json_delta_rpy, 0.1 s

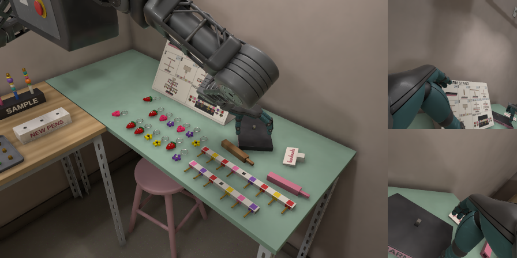R 368 -410 72, 17 -19 -97, 59 -77 25, 90, tips 15 -6 124, 21 99 126, 4 99 126, -12 99 122. L 242 253 311, 15 -84 -52, -92 7 -38, 96, tips 15 12 123, 21 -106 124, 4 -106 125, -13 -107 122. Base. Camera -384 -845 724, 57 55 -61, 69 -72 0

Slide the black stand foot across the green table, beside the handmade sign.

{"right": {"position": {"x": -0.9, "y": -0.5, "z": 0.1}}}
